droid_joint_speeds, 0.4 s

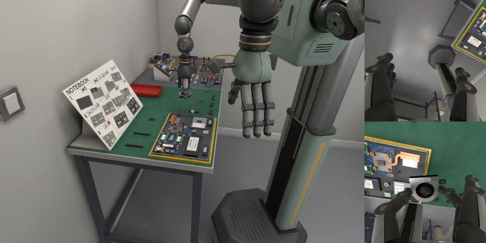R joints 97 50 -119 119 -67 -8 -107, 424 -249 143, 0 0 -100, -10 -99 0, 53, tips 0 -36 145, 23 86 142, 0 34 147, -23 78 145. L joints 150 65 -139 128 -84 22 -126, 397 361 360, 0 1 -100, 1 -100 -1, 126, tips 0 76 145, 23 -74 147, 0 -74 147, -23 -74 147. Torso joints 892. Base. Camera 615 798 620, -14 -84 -52, -99 17 0

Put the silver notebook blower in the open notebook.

[-0.13, -0.59, 0.17, 0.00, -0.06, -0.04, 0.45, 0.70, 0.000, 0.000, 0.000, 0.000, 0.000, 0.000, 0.000, 0.000, 0.000, 0.000, 0.000, 0.000, 0.01, 0.00, 0.00, 0.00, 0.00, 0.01, 0.00, 0.00, 0.000, 0.000, 0.000, 0.000, 0.000, 0.000, 0.000, 0.000, 0.000, 0.000, 0.000, 0.000, -0.002, 0.000, 0.000, 0.000]
